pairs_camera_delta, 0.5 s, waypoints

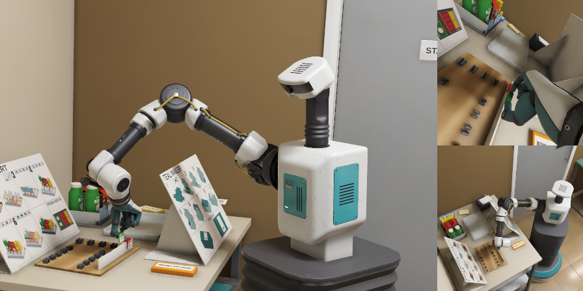R -299 270 1806, -12 98 16, 28 -12 95, 14, tips 18 26 107, 17 67 108, 6 44 65, -10 41 58, -22 41 52. Base. Camera 1470, 5 -99 -14

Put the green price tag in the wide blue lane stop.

position x=-46 y=-57 z=+78 rotation rx=+0.2 ry=-2.2 rz=-0.2 grip=-14 thumb thumb_x=+0 thumb_y=+4 thumb_z=-2 index index_x=+1 index_y=-6 index_z=-2 middle middle_x=+0 middle_y=+1 middle_z=-2 ring ring_x=+0 ring_y=+1 ring_z=-2 little little_x=+0 little_y=+0 little_z=-1 | base forward=+0 left=+0 turn_left=+0.0
